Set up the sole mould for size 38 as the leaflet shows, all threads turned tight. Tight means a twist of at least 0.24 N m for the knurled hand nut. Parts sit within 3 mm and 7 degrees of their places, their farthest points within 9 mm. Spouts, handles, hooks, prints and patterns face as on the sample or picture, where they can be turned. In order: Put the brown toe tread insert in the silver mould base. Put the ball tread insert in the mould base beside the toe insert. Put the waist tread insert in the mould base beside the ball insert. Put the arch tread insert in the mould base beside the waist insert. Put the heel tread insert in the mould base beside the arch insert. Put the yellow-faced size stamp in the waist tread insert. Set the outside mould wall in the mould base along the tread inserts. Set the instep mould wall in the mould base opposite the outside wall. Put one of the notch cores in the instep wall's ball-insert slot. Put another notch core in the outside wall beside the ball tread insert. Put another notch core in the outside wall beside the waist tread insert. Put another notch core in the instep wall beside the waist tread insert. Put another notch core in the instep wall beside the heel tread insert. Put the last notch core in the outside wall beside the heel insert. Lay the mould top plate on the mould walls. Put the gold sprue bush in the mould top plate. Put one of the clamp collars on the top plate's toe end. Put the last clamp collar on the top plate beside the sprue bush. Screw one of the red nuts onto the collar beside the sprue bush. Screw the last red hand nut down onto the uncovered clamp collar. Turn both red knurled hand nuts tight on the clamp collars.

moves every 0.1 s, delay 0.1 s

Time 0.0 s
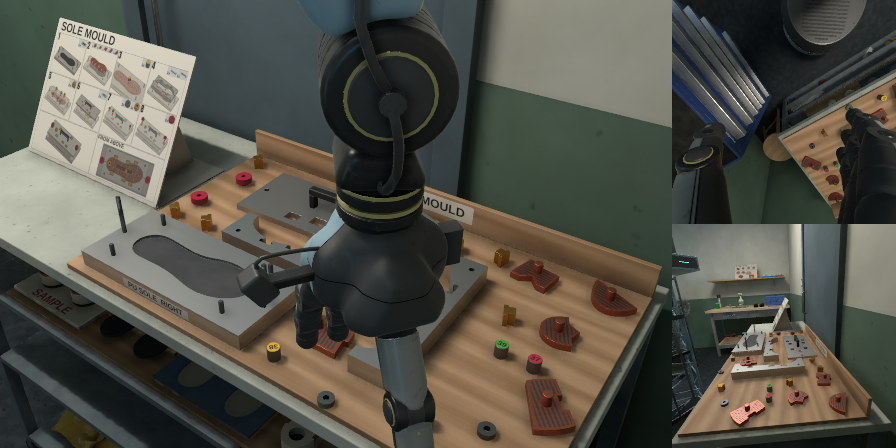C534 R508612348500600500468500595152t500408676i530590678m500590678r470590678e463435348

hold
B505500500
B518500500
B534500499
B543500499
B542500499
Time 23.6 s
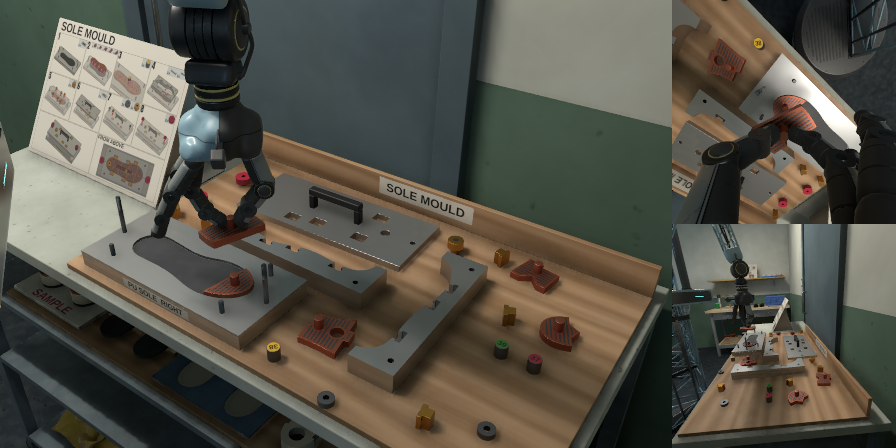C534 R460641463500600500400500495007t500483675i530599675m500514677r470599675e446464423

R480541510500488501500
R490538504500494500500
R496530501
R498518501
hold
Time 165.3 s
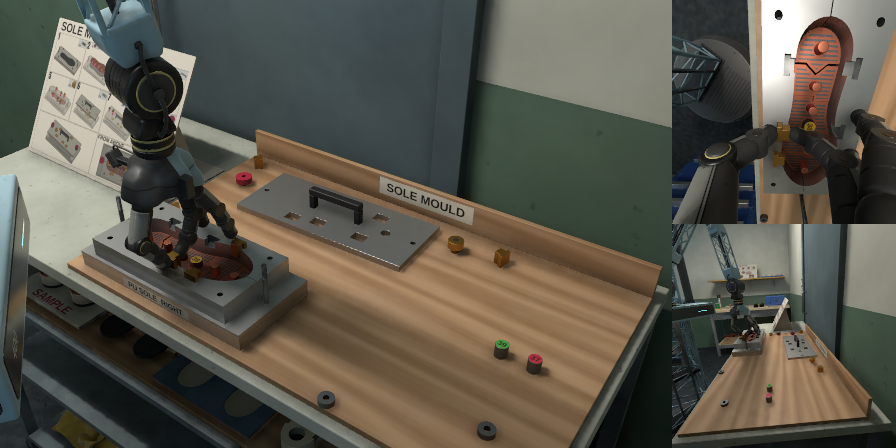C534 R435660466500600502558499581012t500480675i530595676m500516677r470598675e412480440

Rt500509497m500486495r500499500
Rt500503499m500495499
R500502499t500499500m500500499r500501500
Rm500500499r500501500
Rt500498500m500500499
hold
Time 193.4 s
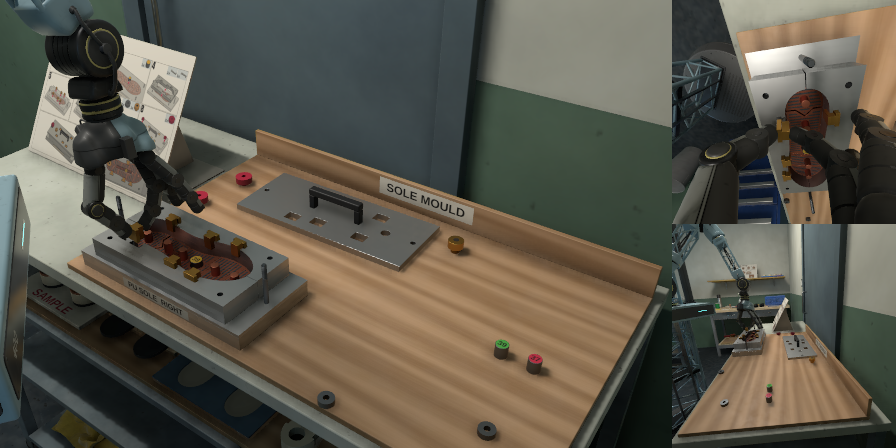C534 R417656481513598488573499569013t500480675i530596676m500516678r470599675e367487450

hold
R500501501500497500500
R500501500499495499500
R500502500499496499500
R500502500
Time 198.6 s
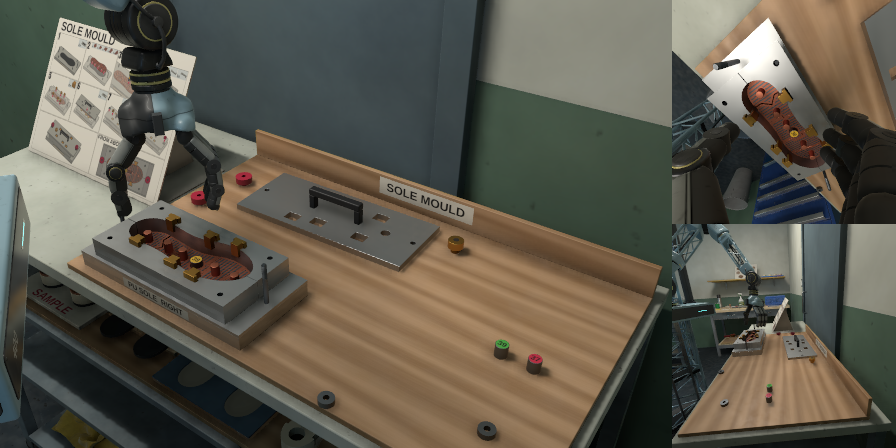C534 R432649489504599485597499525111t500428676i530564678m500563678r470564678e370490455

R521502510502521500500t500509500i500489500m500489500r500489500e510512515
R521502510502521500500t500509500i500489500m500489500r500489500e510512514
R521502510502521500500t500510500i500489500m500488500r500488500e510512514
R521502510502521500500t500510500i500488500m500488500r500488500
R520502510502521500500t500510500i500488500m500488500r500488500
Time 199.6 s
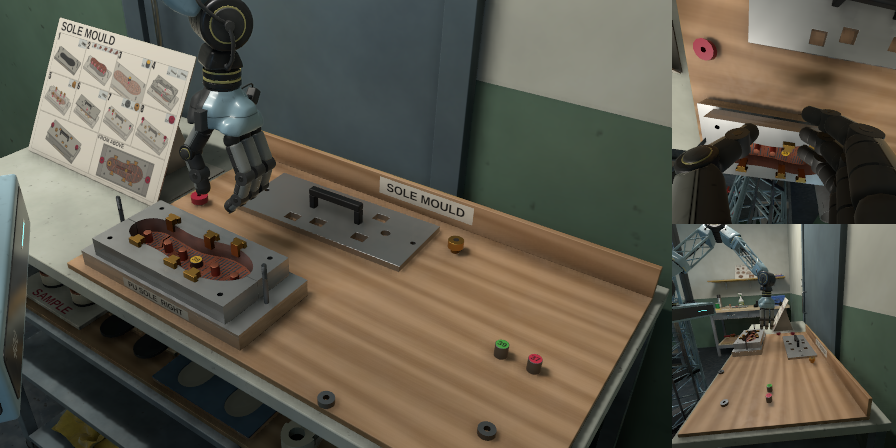C534 R453651499495599491587500451053t500455676i530530678m500531678r470531678e380502469

R521502510501521499500t500512500
R520502510501521499500t500502499m500499500r500499500
R520503509501522499500t500505498i500496499m500496499r500496499
R521502509502522498500t500503500i500500501m500499500r500499500
R520503509501521498500t500504500i500501500
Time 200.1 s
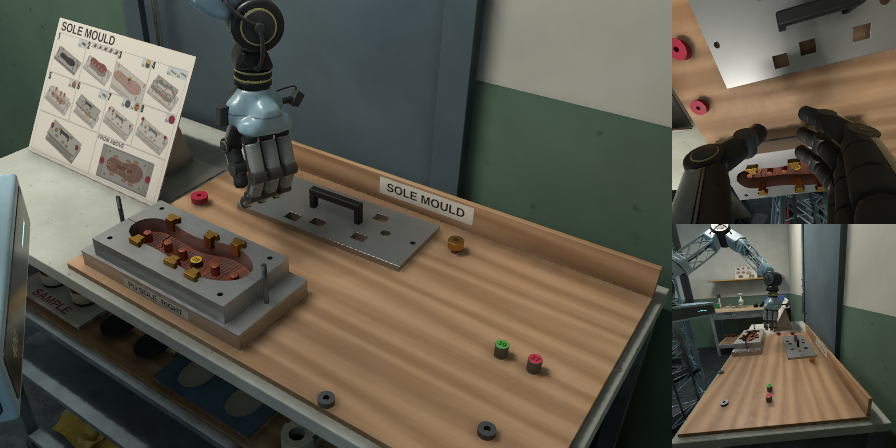C534 R464653504494600495562500421038t500466675i530526678m500527678r470527678e384509476

R520502510501521499500t500504501m500501501
R521503510501521499500t500503500i500498500m500499500r500499500e506517511
R521502511501521498500t500501500i500500501m500501500r500501500
R520503510501521498500t500501500i500501500
R520502510501522498500i500501500m500501500
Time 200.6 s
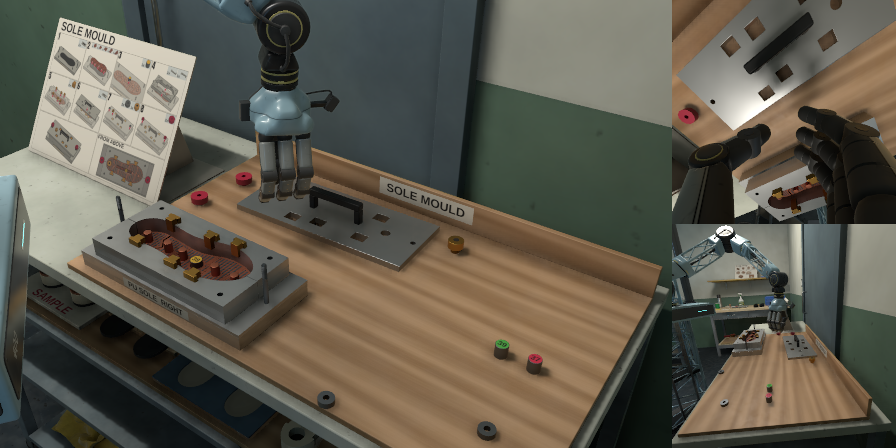C534 R474654510495600498528499404034t500470676i530527678m500527678r470527678e387518481

R521503508500522499500
R520503510500521499500
R520503510500521498500e505519511
R520503510501521498500e504519510
R520504510500521498500
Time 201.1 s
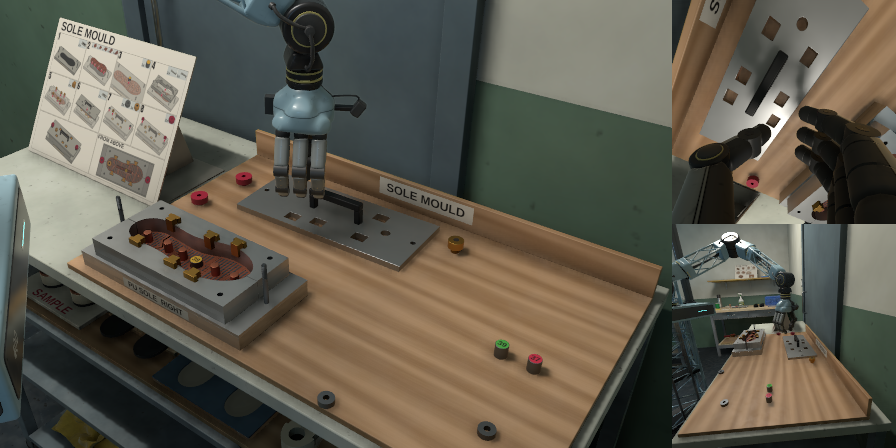C534 R485655515497600500490499401034t500470676i530528678m500528678r470528678e391526486

R520505510500521498500
R520505510500521498500
R519506510500521498500
R517509509500519499500
R514511507500515499500
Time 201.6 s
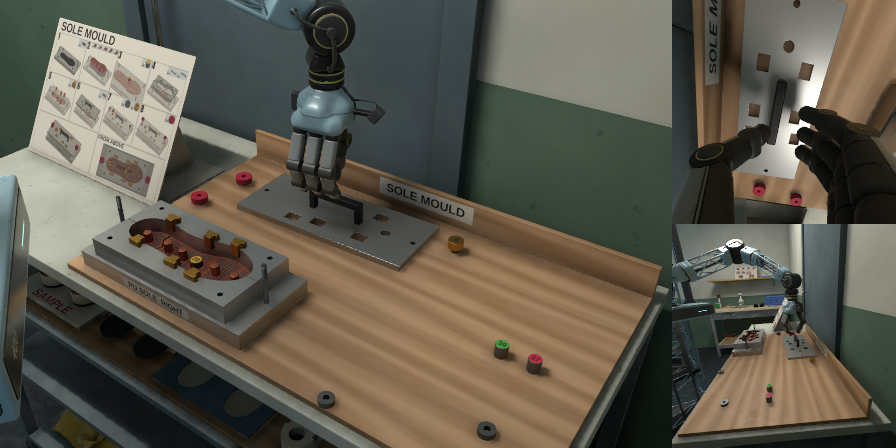C534 R495658520500600500454500411034t500470676i530528678m500528678r470528678e395536491

R508507504500508499500
hold
hold
hold
R500506499t500501500i500498500m500498500r500498500e500505502
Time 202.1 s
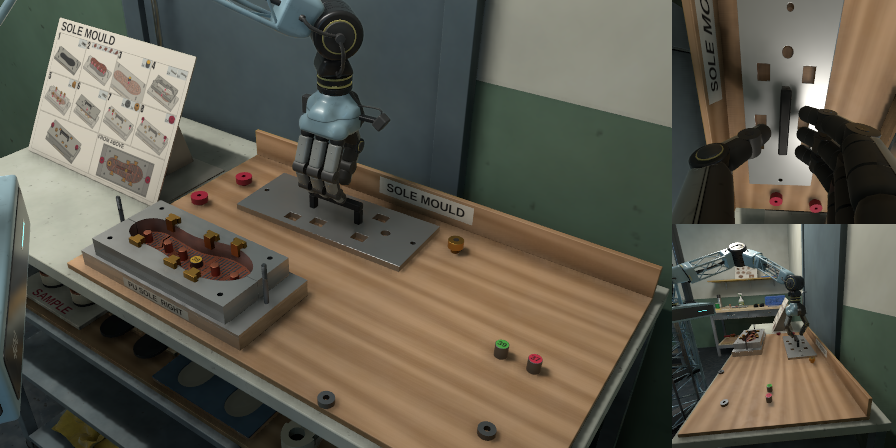C534 R498661522500600500445500417034t500470676i530528678m500528678r470528678e398540492

R500513499t500505500i500495500m500495500r500495500e501510504
R500518499i500495500
R500518499501500500500t500505500i500495500m500495500r500495500
R500514499t500505500i500495500m500495500r500495500
R500508499t500505500i500495500m500495500r500495500
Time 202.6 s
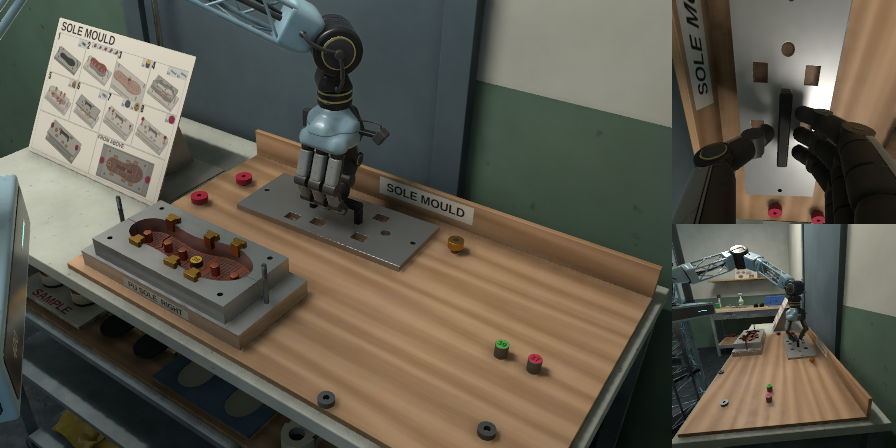C534 R498667522500600500445500417025t500475676i530523678m500523678r470523678e398544494

R500503500t500505500i500495500m500495500r500495500
Rt500505500i500495500m500495500r500495500
Rt500505500i500495500m500495500r500495500
Rt500499500i500499500m500499500r500499500
Rt500508497i500495498m500496498r500496498
Rt500517492i500491496m500492496r500492496
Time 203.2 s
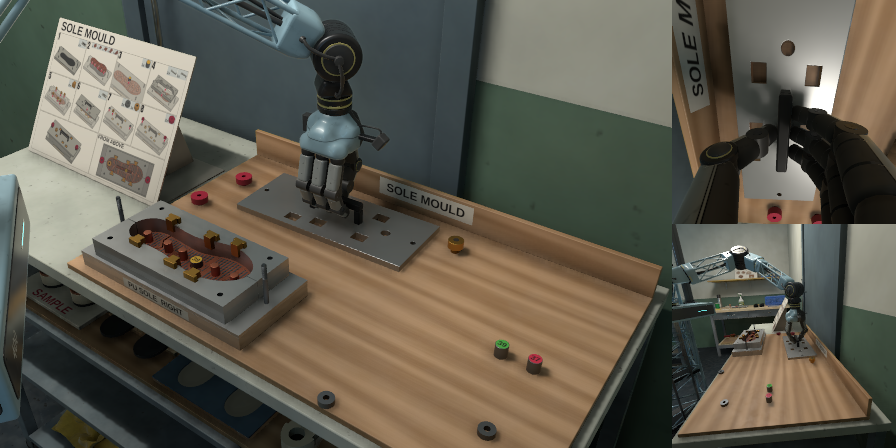C534 R498669522500600500445500417014t500480676i530516679m500516679r470516678e399545494

Rt500524489i500487495m500488495r500488495
Ri500488495
Ri500488495
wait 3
R500497500
R500489500
R500479500
R500466499500498500500e493482494
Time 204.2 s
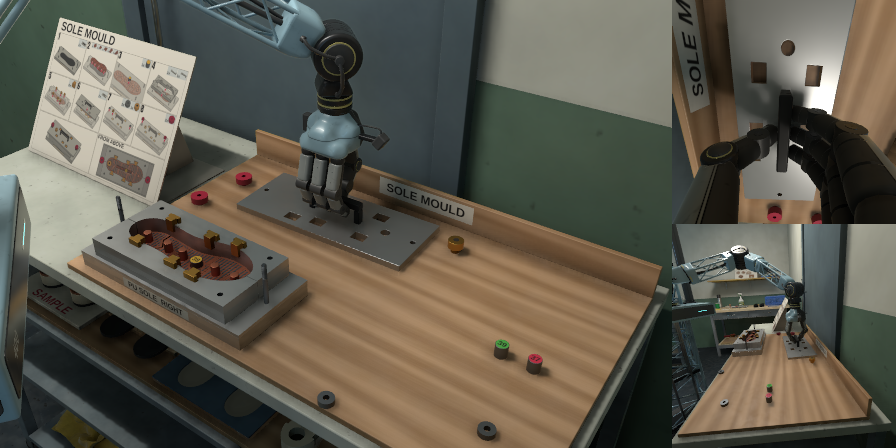C534 R498669522500600500445500417010t500482675i530515678m500516678r470516678e399545494

R498458497500496500500e491477492
R495450495500492500500e490473490
R492451494500487500500e489468487
R488456491500480500500
R485464489499474500500
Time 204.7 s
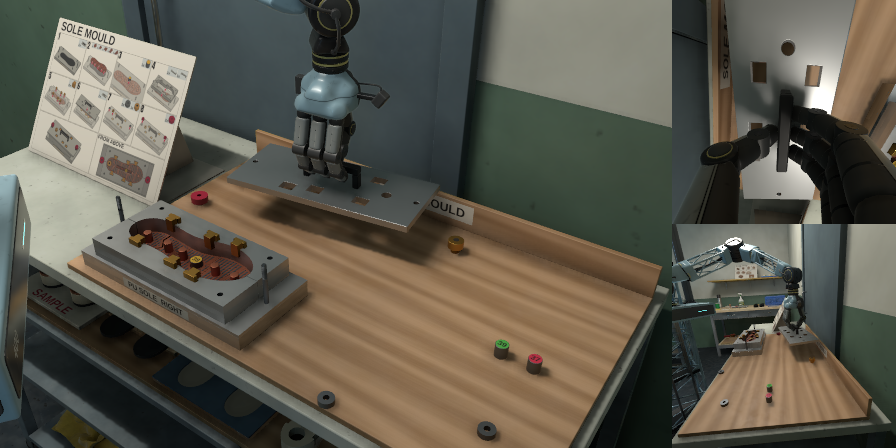C534 R495649520500600500457500409010t500482675i530516678m500516678r470516678e394533490

R483471489499472500500
R483477489499472500500e490474486
R483483488500472501500e492478487
R483486488500471501500e493478486
R483489488500471500500e495477484
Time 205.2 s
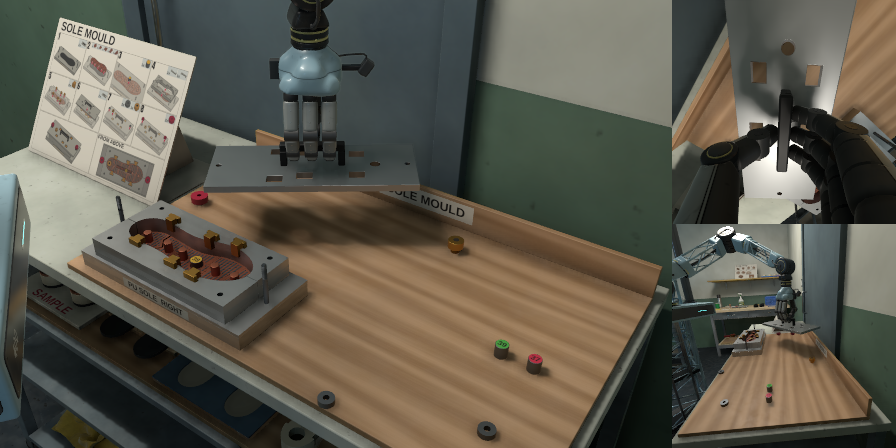C534 R488639515500600500501500400010t500482675i530516678m500516678r470516678e389519482

R483490487499472500500e496477484
R483492488499472500500
R483493489500472500500
R483495488500472500500
R483495488500472500500
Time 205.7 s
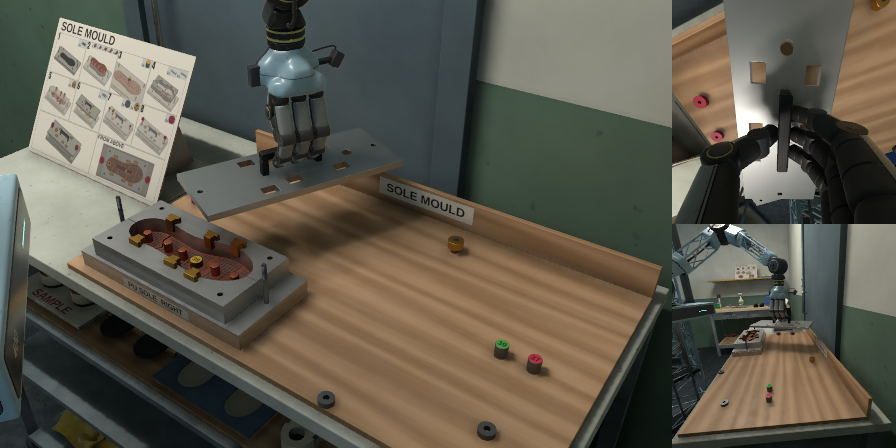C534 R479637509501600499550499413010t500482675i530516678m500516678r470516678e387507474

R483495488499472500500
R483494488499471500500e497483484
R483494488500471500500
R483495487500472500500
R483494487500472499500
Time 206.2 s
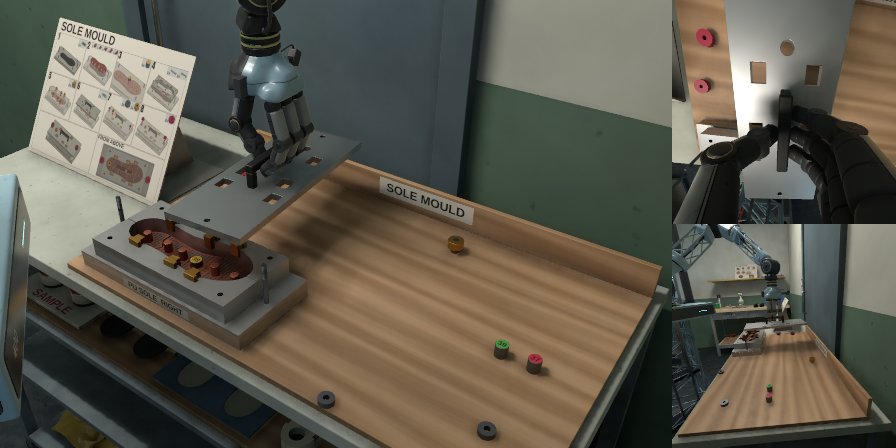C534 R471637503502600499586498449010t500482675i530516678m500516678r470516678e386498465

R483494488500472500500
R483495489500472500500
R484495488500472500500e502485482
R484495488500472500500e502486482
R483495488500472500500e504485480
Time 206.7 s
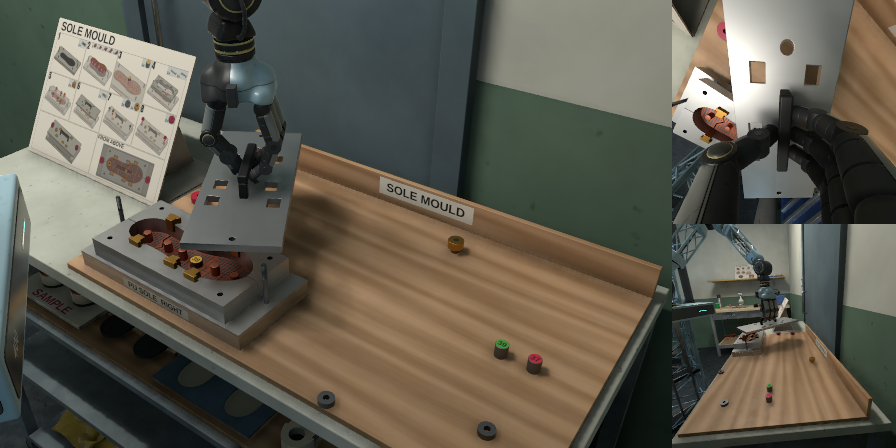C534 R462637497503600500600497502010t500482675i530516678m500516678r470516678e387488455

R483496487500472500500
R483495487500472500500
R483496488500472500500
R483497488500472500500
R484498488501472500500
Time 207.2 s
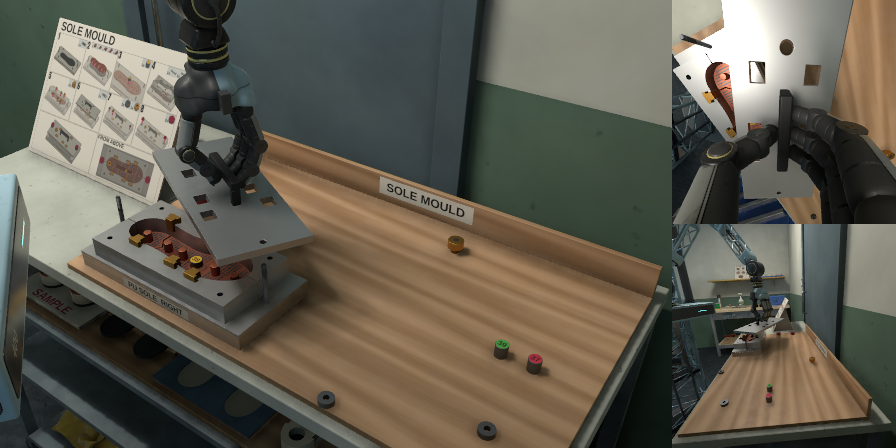C534 R453638491503600502587496550010t500482675i530516678m500516678r470516678e390481446

R484499488501472500500
R486501489500476500500
R489503492500482500500
R494501496500490500500
hold
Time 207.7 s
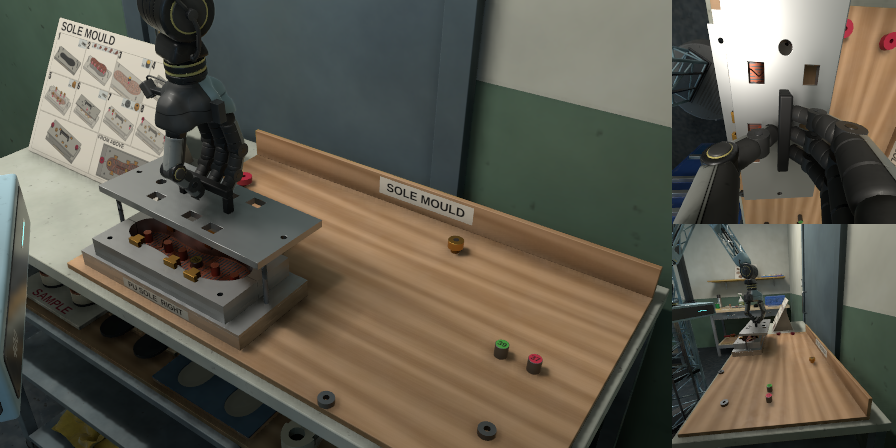C534 R446641486503600503559495581010t500482675i530515678m500516678r470516678e394477439

hold
hold
R494495492
R489495485e494496490
R485495480501501499500e492494487
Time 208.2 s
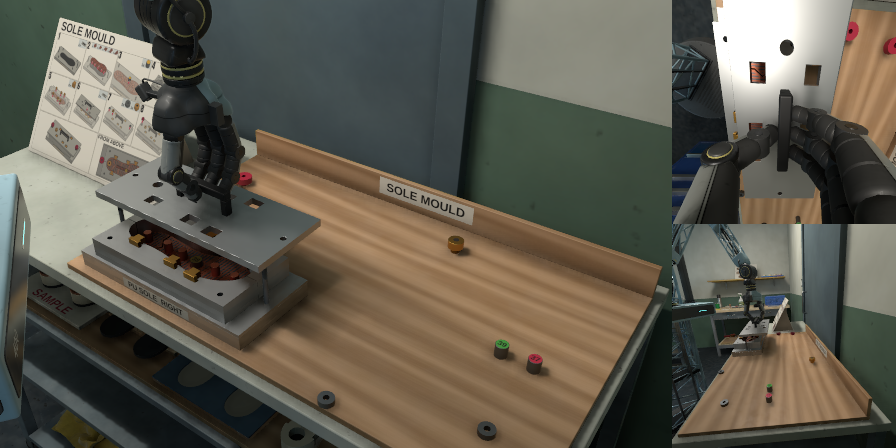C534 R446641485503600503558496581010t500482675i530515678m500516678r470516678e395477438

R486496480e493494485
R488498484501501499500
R492500488
R496500494
R499500498
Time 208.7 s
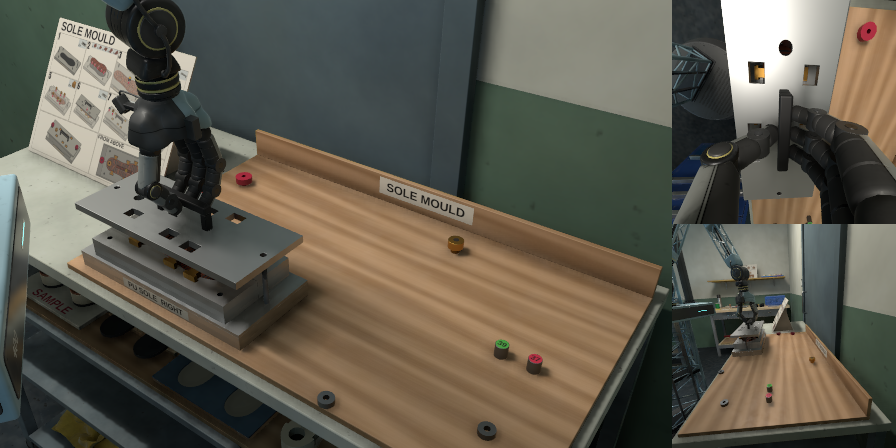C534 R439642477504600505559494580010t500482675i530515678m500516678r470516678e392474433

R500499499
R500498499
R500499499
R500500499
hold
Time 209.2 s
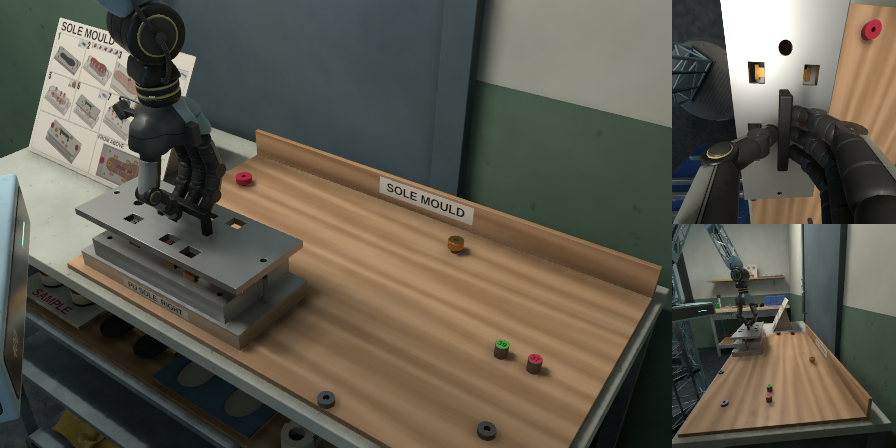C534 R439645477504600504559494580010t500482675i530515678m500516678r470516678e393475435

R499496499
hold
hold
R500498499
R500502499
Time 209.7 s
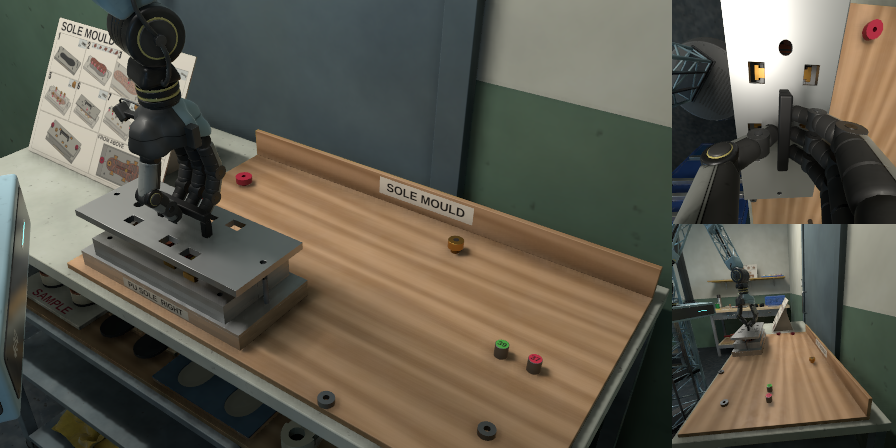C534 R439645477504600505559494580010t500482675i530515678m500516678r470516678e394475435

R500505499
R500506500
R500505500
R500504499
R500503499
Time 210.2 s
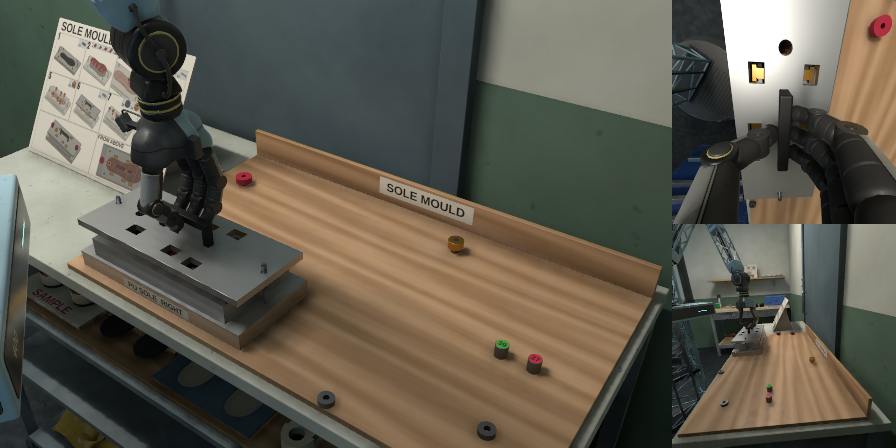C534 R439650477504600504559494580010t500482675i530515678m500516678r470516678e396477439

R500502499
R499500499
R499498499
R500497499
hold
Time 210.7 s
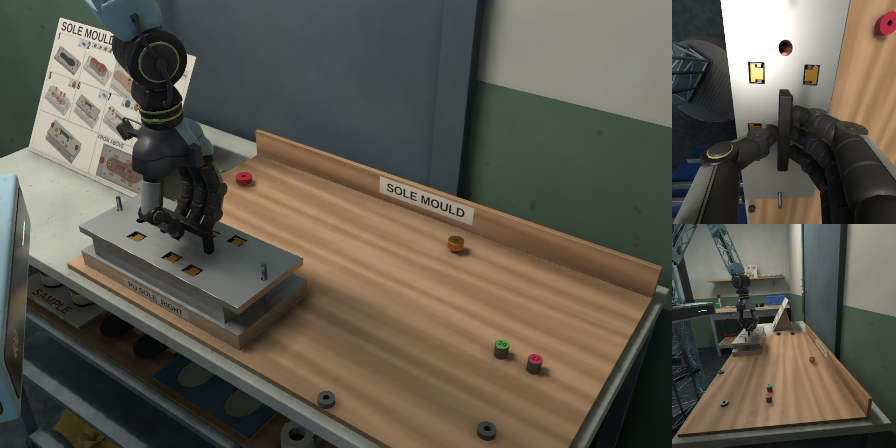C534 R439653476504600504559494580010t500482675i530515678m500516678r470516678e398479441

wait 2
R500500500t500516493i500494498r500494498
Rt500508499i500504502m500500501r500504502
Rt500480508i500537507m500528507r500536507
Rt500448507i500585495m500547506r500584495
Rt500434501i500588484m500558501r500587485
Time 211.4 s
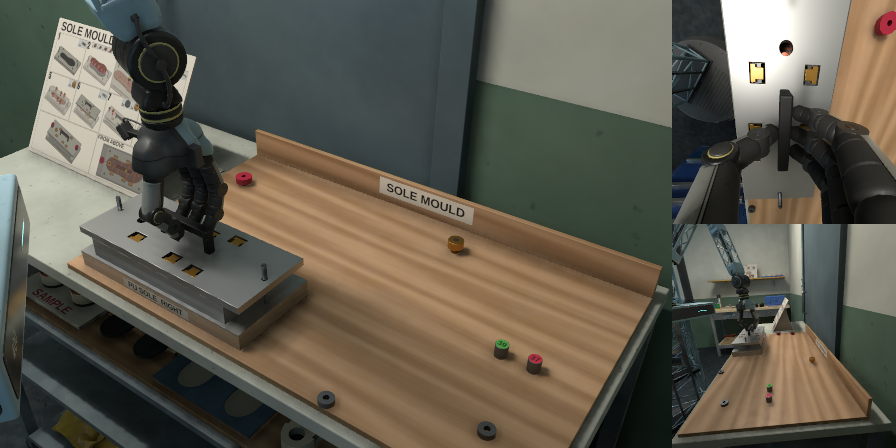C534 R439653476504600505559494580019t500480678i530525682m500522681r470525682e399479441

Rt500447495i500567474m500543495r500568474
Rt500466492i500533480m500531493
Rt500483494i500516489r500516487
R500500499t500492497i500508494r500507494
R500499499t500497498m500500499
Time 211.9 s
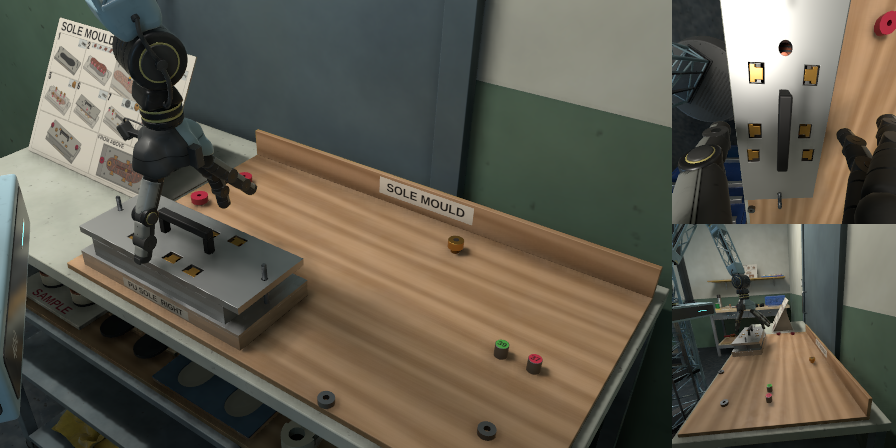C534 R439653477504600505559494580148t500413679i530619661m500585680r470620661e399479441

R500493499t500503499m500495500
R500486500t500507499m500492500
R502479500500501500500t500509499m500490499
R505475501500502500500t500510499m500490499
R514475503500506500500t500509500m500490500
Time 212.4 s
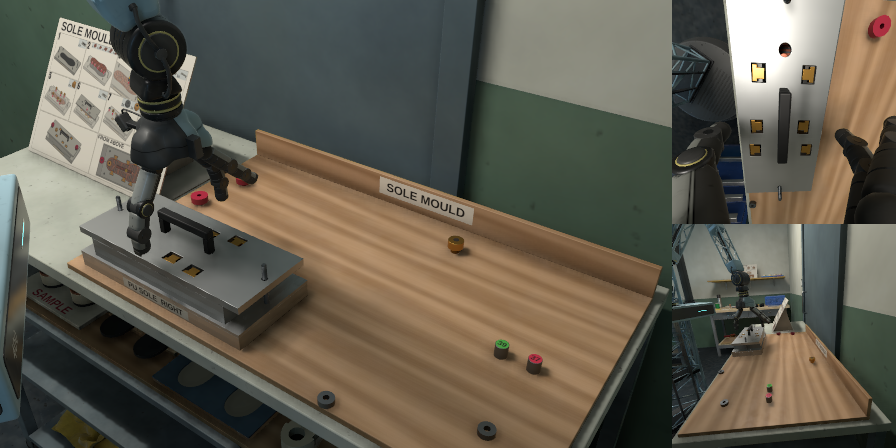C534 R440648476504600505560494580141t500416676i530625657m500580679r470625657e396476438

R523479504500509500500t500508500m500490500e492497495
R532487506499512500500t500507500m500489500e499504506
R535495507499514500500t500506500m500489500e506508515
R539501507499515500500t500507500m500489500e511512520
R539505507500515500500t500508499m500489500e514515523
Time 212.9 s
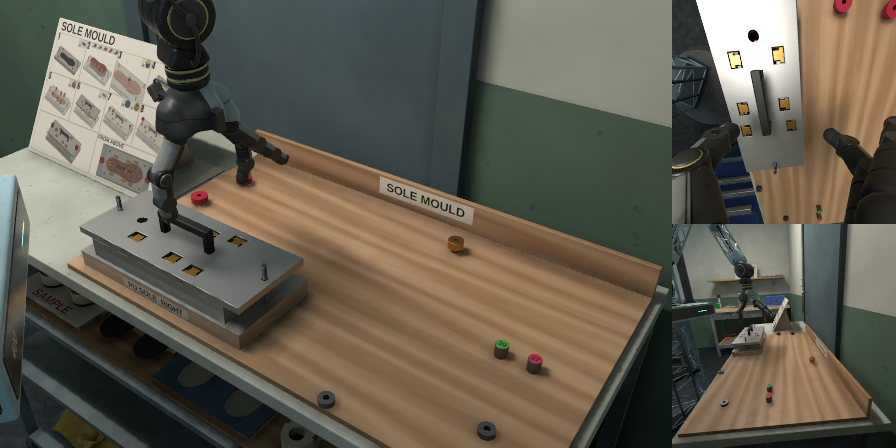C534 R452639479505600503572494569112t500428676i530625657m500564678r470625657e395476436

R539508507500515500500t500508499m500489500
R539508507500515500500t500509500m500489500
R538509507500515500500t500509500m500489500
R539509507500515500500t500509500m500488500
R538509507500516500500t500509500m500488500
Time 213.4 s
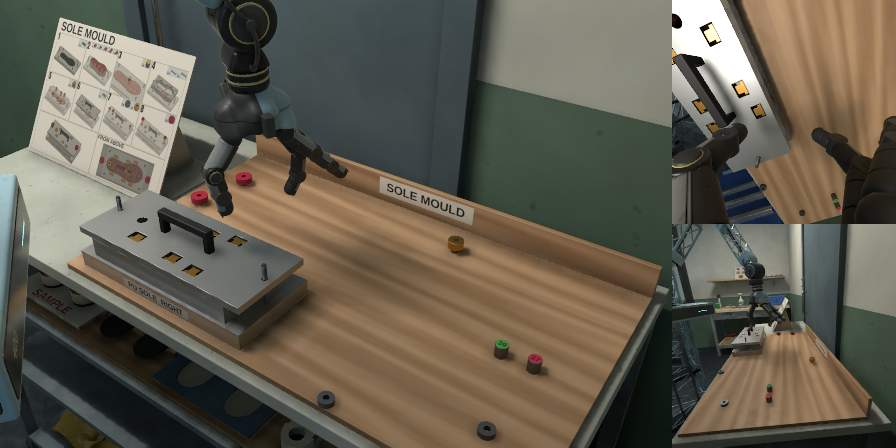C534 R472643482504600501588496547084t500439676i530625657m500547678r470625657e403484448

R539509507500516500500t500509500m500495500e517522523
R539509507500515500500t500510500m500495500e518522522
R539508506500515500500t500511500e520523520
R539508507501515500500t500511500e520523518
R539508506501515500500t500502500
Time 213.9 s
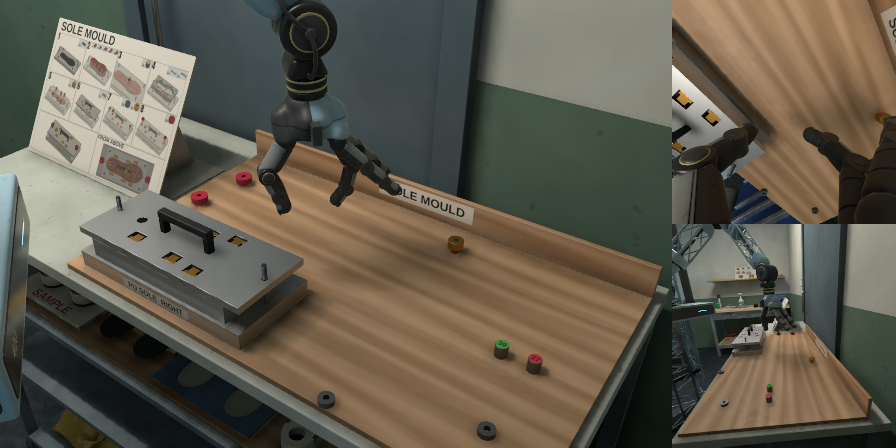C534 R492648486503600500598497521060t500453676i530625657m500536678r470625657e413496460

R539509507501515500500t500505499i500498502m500489498r500499501
R539509507501515500500t500502500i500500499m500499500r500500499
R539509507501515500500t500505500m500502500
R539509507500515500500t500501500i500501499m500504501r500501499
R539509506500516500500t500504500m500502500e522529514
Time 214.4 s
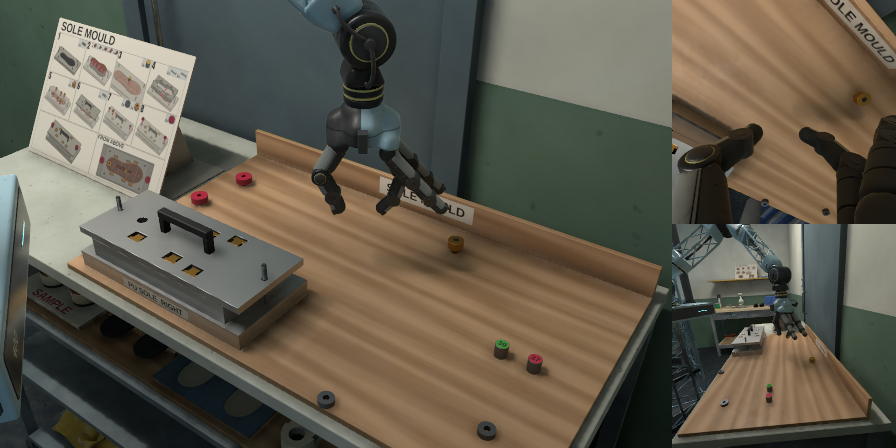C534 R512652490502600500600498494049t500460676i530622660m500532678r470622660e424508468

R539509507501516500500i500503497m500501500r500503497e522529512
R539508506501515500500i500504497r500504496e523528509
R539508506501515500500
R538509506501514500500i500503497r500503497
R536510506501514500500i500501499
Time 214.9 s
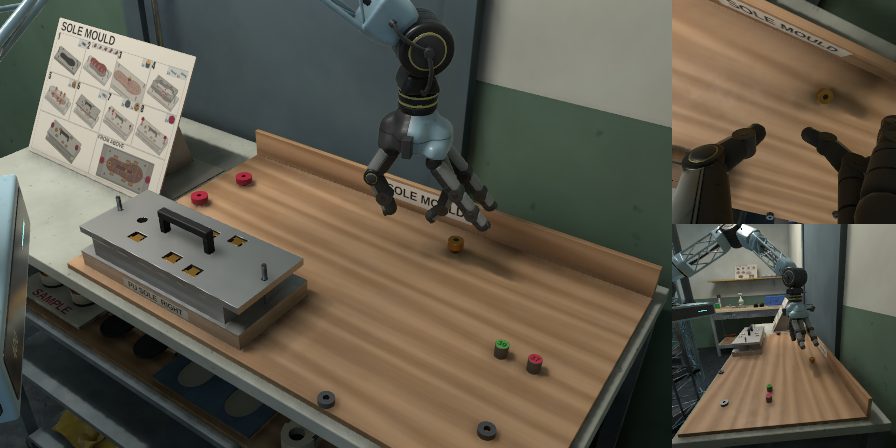C534 R532657493501600499594499467048t500463676i530624658m500534678r470621660e437523474

R534511506501513500500
R532512506501513499500r500503497
R525513505501510499500e517525503
R517513503500507500500r500503497
R509508501r500503497
